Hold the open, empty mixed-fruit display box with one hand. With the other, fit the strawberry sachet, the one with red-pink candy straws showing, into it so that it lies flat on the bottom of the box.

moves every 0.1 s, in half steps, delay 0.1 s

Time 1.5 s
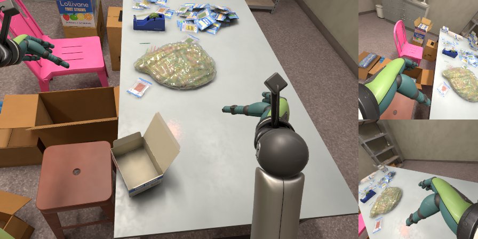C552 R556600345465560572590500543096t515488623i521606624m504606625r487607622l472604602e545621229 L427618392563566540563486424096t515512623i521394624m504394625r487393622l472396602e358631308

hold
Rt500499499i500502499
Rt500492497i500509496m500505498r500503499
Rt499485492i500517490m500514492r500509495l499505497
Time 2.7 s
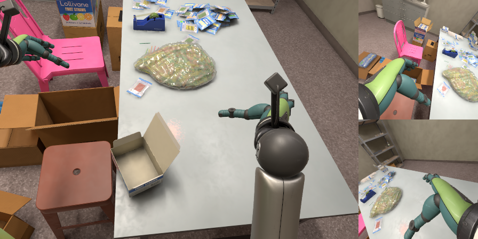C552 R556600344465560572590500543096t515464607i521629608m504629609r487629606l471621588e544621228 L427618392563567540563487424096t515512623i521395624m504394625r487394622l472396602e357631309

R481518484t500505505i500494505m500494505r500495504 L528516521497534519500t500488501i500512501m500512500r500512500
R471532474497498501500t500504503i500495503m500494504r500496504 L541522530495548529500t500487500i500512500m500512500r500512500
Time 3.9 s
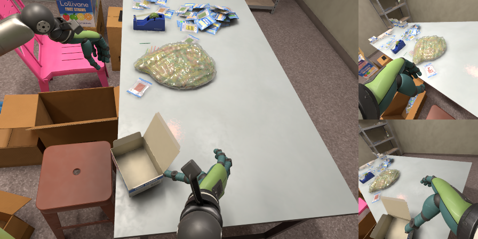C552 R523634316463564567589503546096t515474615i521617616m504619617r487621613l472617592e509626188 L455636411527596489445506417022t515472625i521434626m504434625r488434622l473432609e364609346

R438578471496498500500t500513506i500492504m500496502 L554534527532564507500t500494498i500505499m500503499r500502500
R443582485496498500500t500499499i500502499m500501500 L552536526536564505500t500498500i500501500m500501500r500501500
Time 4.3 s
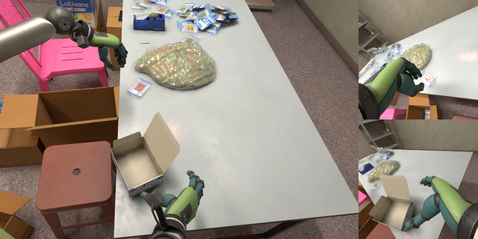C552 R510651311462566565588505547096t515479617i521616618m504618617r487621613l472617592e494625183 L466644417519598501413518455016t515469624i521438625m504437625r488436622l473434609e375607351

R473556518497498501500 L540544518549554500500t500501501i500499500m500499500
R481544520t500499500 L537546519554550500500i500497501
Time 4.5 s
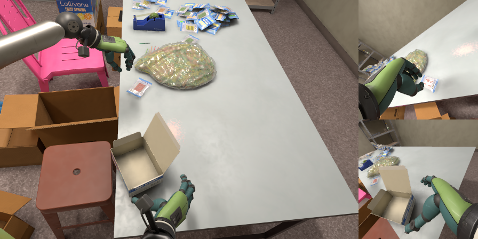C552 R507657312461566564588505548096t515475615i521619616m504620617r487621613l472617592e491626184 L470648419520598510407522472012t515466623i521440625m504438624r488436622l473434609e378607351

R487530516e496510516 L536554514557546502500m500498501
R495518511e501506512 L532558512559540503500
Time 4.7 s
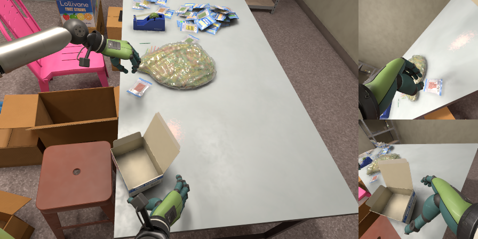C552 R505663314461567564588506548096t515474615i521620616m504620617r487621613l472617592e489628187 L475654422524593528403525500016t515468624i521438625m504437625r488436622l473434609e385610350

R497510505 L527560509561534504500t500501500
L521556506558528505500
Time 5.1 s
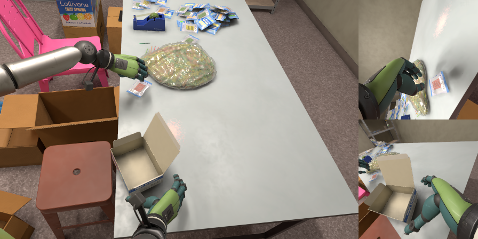C552 R504664315461567564588506548096t515474615i521620616m504620617r487621613l472617592e489629188 L480665425530578555406516529018t515470625i521437625m504437625r488436622l473434609e390614346

L504516502510504503500
hold
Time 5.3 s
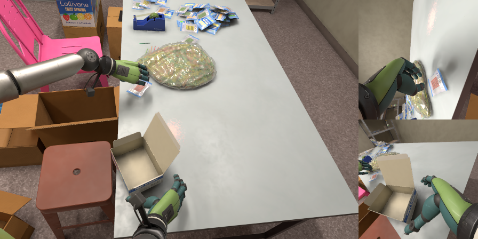C552 R504664315461567564588506548096t515474615i521620616m504620617r487621613l472617592e489629188 L481668425531573562406511534018t515470625i521437625m504437625r488436622l473434609e391615345

hold
L500500500
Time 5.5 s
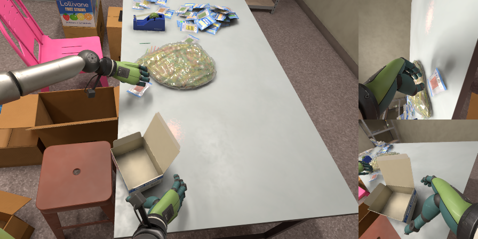C552 R504664315461567564588506548096t515474615i521620616m504620617r487621613l472617592e489629188 L482668425531572562407510534018t515470625i521437625m504437625r488436622l473434609e392615345

R499504502 L498508499
R496508503 L495516497
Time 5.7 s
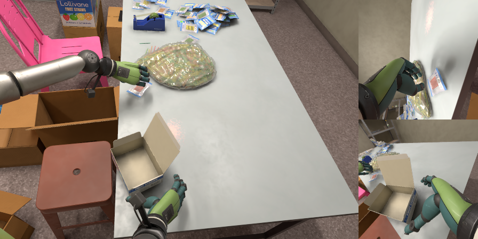C552 R504665315461567564588506548096t515474615i521620616m504620617r487621613l472617592e489629188 L481669425531572562407510534018t515470625i521437625m504437625r488436622l473434609e392616345

R494512504498498499500 L490530493
R492518507 L489538490499500497500
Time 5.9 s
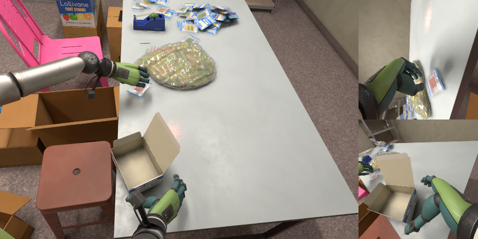C552 R504666316461567563587506548096t515474615i521620616m504620617r487621613l472617592e489629188 L481671425531572562407510534018t515470625i521437625m504437625r488436622l473434609e392617344

R491524509 L493540492
R487526512500498500500 L494538495
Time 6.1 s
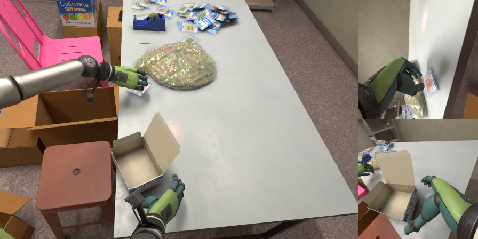C552 R503667316461567563587506549096t515474615i521620616m504620617r487621613l472617592e488629189 L480674424531572562407511534018t515470625i521437625m504437625r488436622l473434609e393617343

R487522513 L496526498
R486516515e500508513 L499516497499500502500
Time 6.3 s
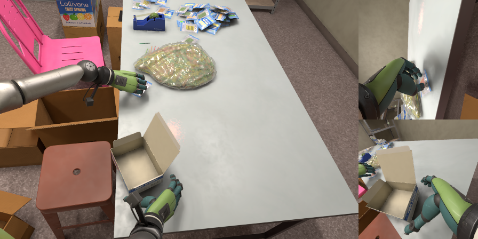C552 R502670317460567562587506549096t515474615i521620616m504620617r487621613l472617592e487630190 L479678423532572562407512534018t515470624i521437625m504437625r488436622l473434609e394618341

R488508514e505506512 L496508494495496502500
R493506514e508506511 L495506484489490504500
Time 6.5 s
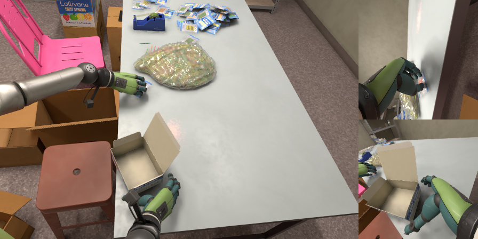C552 R500672319460567562587506550096t515474615i521620616m504620617r487621613l472617592e487631192 L479680423532572562407512534018t514470624i521437625m504437625r488436622l473434609e395618341

R493504510e510504507 L492506467484482505500
R497502505t500502501i500498501m500498501r500498501l500498502e512502504 L489506454479476505500
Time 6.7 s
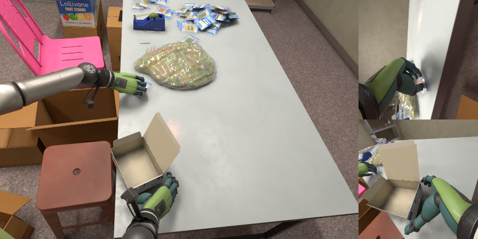C552 R499673320460567562587506549096t515474615i521620616m504620617r487621613l472617592e488632193 L479680422529574560406512531018t514469624i520437625m504437625r488436622l473434609e393619341

R498500504t500504502i500497501m500499500e506500501 L488506449475472505500t502501500i501499500e451504495
Rt500502501i500497502m500499501r500496502l500499501e502500501 L489506450475472505500
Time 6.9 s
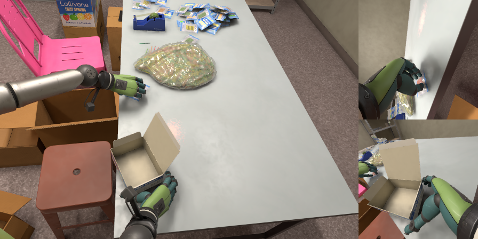C552 R499673321460567562587506549096t515474615i521620616m504620617r487621613l471617592e489632194 L478680417523579557403512522017t513469624i520437625m504437625r488436622l473434609e388620340

R499500502t500502501i501500500m500501500l500498502 L489506450475472505500t503501500
Rt500503501i500499500m500500501r500496503l500497503 L489506450475472505500
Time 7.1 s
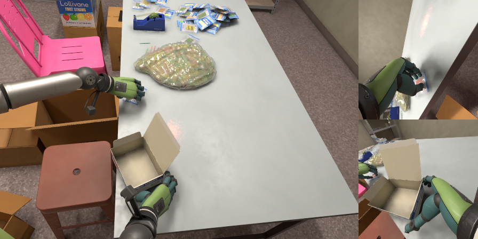C552 R498673321460567562587506549096t515476616i521617617m504619617r487618615l472615594e489632194 L476679411514585551401512508017t513469624i521437625m504437625r488436622l473434609e383621338

R499500502t500501501i500497502m500496503 L489506452475472505500t504502501
Rt500502501i500500501m500499500r500497502l500496503 L489506452475472505500
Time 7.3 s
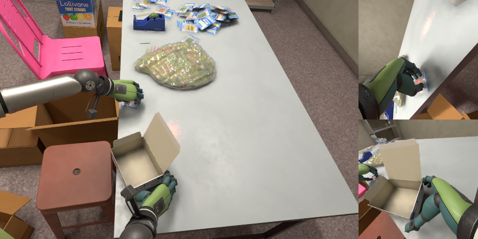C552 R498673321460567562587506549096t515477617i521617617m504619617r488617616l471614595e489632194 L475679407510588546401511499017t513469624i521436625m504437625r488436622l473434609e382623336

Rt500503501i500498501m500499500 L489506454478474504500t505502501
Rt500501501i500497502m500496503r500497502l500497502 L489508459479476505500
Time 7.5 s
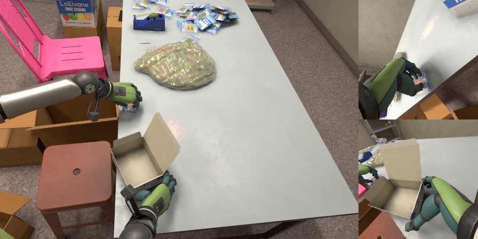C552 R498673322460567562587506550096t515479618i521616618m504617619r488615617l472611598e489632194 L474679401503593537401509486017t513469624i521436625m504437625r488436622l473434609e382626331

Rt500502502i500495503m500496503 L491508469484480505500t505503501
Rt500502502m500496503r500498501 L495508479489488504500t505503501
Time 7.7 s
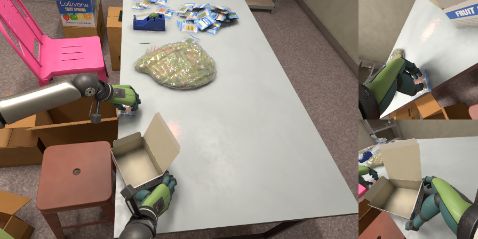C552 R498673322460567562587506550096t515480618i521615619m504617619r488614618l472610598e489632194 L473679398500595532402507479017t514468624i521436625m504437625r488436622l473434609e382627330

Rt500503502i500495503m500495503r500497501l500498501 L495508488493494501500
R499500502i500499500m500499500 Lt504503501
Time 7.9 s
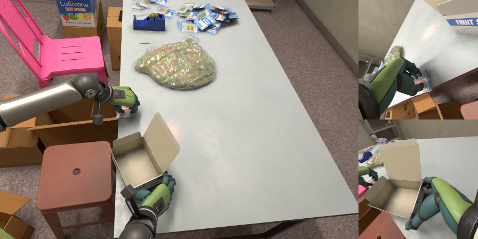C552 R498673322460567562587506549096t515481619i521612621m504613621r488612619l472609599e489632194 L473679395497596529403505474017t515469624i521436625m504437625r488436622l473434609e383628328

Rt500505502i500498501m500499500r500496502l500497503
Rt500507502i500498500 Lt504504501i500501500
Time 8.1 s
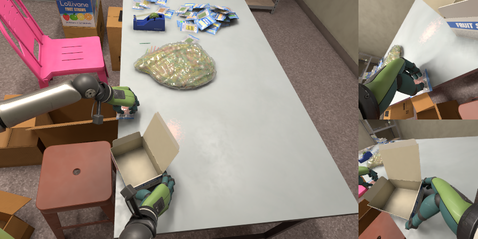C552 R498673322460567562587506549096t515482620i521611621m504611622r488610620l472607600e489632194 L472679395497596527404505473017t515469624i521436625m504437625r488436622l473434609e383628328

Ri500497501
Ri500495502m500498501r500498501l500498501
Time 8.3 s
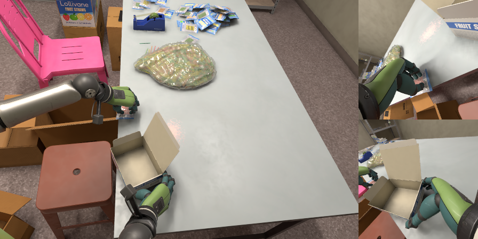C552 R498673322460567562587506549096t515484621i521611621m504612622r488608621l471606601e489632194 L472679395497596527404505473017t515469624i521436625m504437625r488436622l473434609e383628328

Lt504504501
hold
Rt499503501i500494502
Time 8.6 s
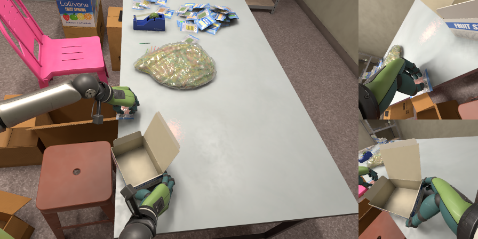C552 R498673322460567562587506549096t516486621i521611621m504611623r488606622l472604602e489632194 L472679395497596527404505473017t515469624i521437625m504437625r488436622l473434609e383628328

hold
Lt503504501
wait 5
Lt503505501
hold
hold
Lt502504501
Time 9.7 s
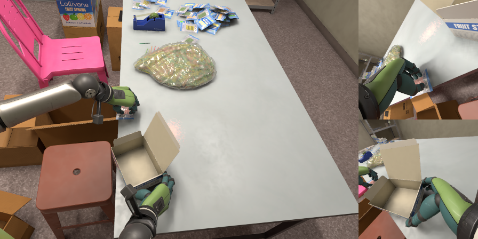C552 R498673322460567562587506549096t516486622i521610621m504610623r488606622l472604602e489632194 L472679395497596527404505473018t515470624i521437625m504437625r488436622l473434609e383628328

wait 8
L489508499494498499500
L482508500487496500500
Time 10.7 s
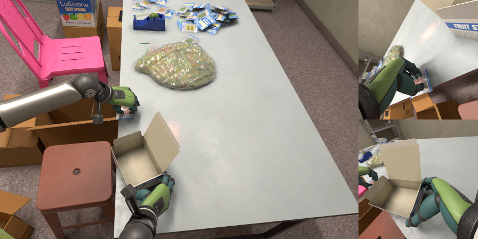C552 R498673322460567562587506549096t516486622i521610621m504610623r488606622l472604602e489632194 L472679395497596527404505473018t515470624i521437625m504437625r488436622l473434609e382628328

L479508501485496499500t502505501
L484506501487498498500
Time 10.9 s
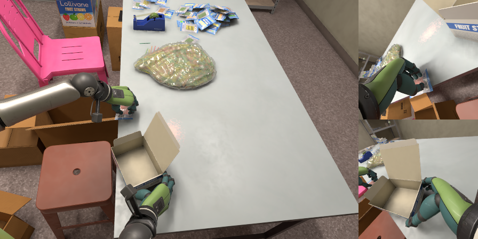C552 R498673322460567562587506549096t516485622i521610621m504610623r488606622l472604602e489632194 L471679395497598522404504472017t516469624i521437625m504437625r488436622l473434609e382627329

L485498499492500494500
L482490500497504487500t501508501i500497500m500497500r500497500l500497500
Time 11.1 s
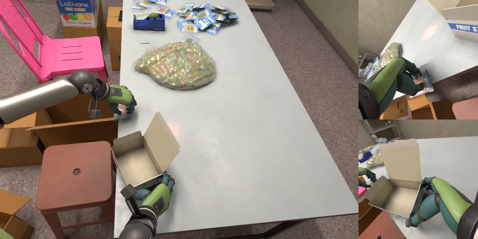C552 R498673322460567562587506549096t516485622i521610621m504610623r488606622l472604602e489632194 L470679395498598518404503471017t516469624i521437625m504437625r488436622l473434609e381627329

L474486503499506475500t499505500i500496500l500496500
L465492503499508466500t498500499m500497500r500497500l500497500
